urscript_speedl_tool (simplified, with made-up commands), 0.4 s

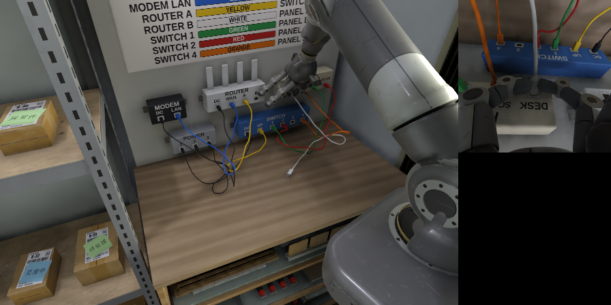R 228 490 1043, -17 94 31, -91 -3 -41, 7, tips 0 -16 157, 30 126 155, 0 14 160, -30 126 156. Base. Camera 711, -2 59 81, 100 4 0

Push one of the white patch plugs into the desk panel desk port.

speedl(in_tool([-0.010, -0.003, -0.002, 0.01, -0.57, 0.00]), a=5)
rq_move(255)
set_thumb([0.000, 0.000, 0.000])
set_index([0.000, 0.000, 0.000])
set_middle([0.000, 0.000, 0.000])
set_ring([0.000, 0.000, 0.000])
set_base([0.000, 0.000, 0.000])
